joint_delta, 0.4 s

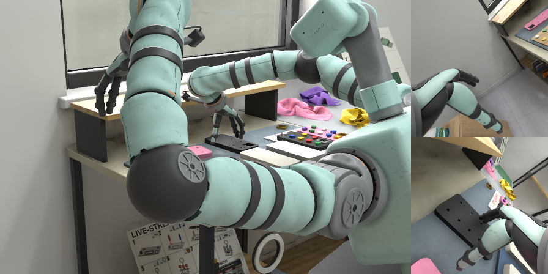R joints 130 41 -118 54 144 -123 173, 697 -250 42, 0 0 -100, -17 -99 0, 81, tips 13 -10 103, 18 89 104, 3 90 105. L joints 22 106 53 113 146 -124 83, 443 354 268, 0 0 -100, -100 0 0, 81, tips 13 10 103, 18 -89 104, 3 -90 105. Torso joints 65. Base. Camera -206 936 479, 61 -74 -28, -77 -64 0

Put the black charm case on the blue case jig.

R486529508498461519456500t500500500i500500500m500500500 L500500500500500499500500
